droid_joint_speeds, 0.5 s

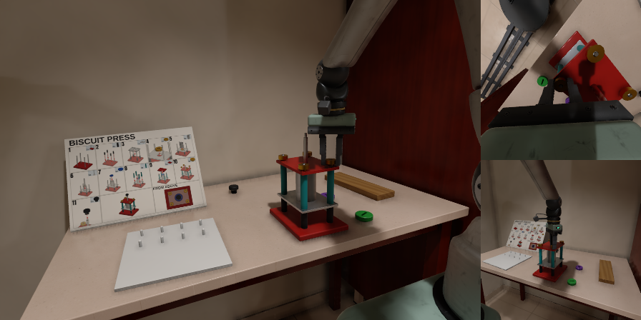R joints 16 16 9 114 -3 50 38, 476 -64 193, 0 0 -100, 68 73 0, 25. Torso joints 517. Base. Camera -114 386 387, 92 -31 -24, -34 -94 -6

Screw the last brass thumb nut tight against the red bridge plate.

[-0.32, -0.01, -0.38, 0.01, 0.15, -0.01, 1.96, 1.00, 0.000, 0.000, 0.000, 0.000]
